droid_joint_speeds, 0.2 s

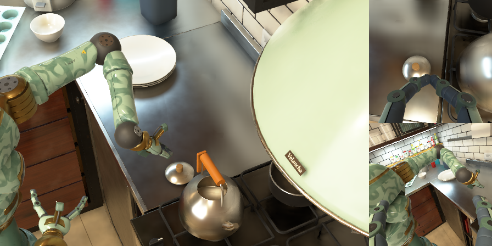R joints 74 57 -48 107 -22 74 -131, 298 -84 437, -39 91 -16, 91 34 -26, 83, tips 0 -50 96, 0 49 97. L joints 98 67 -116 125 -137 88 27, 373 301 166, 41 49 -77, 77 -64 0, 0, tips 0 4 97, 0 -4 97. Torso joints 518. Camera 761 -631 1376, -23 64 -74, 94 34 -1

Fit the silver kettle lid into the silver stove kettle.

[0.00, 0.00, 0.00, 0.00, 0.00, 0.00, 0.00, 0.00, 0.000, 0.000, 0.000, 0.000, 0.000, 0.000, -0.30, 0.27, -0.20, 0.00, -0.51, -0.40, -0.05, 0.87, 0.000, 0.072, 0.006, 0.000, -0.079, 0.010, 0.000]
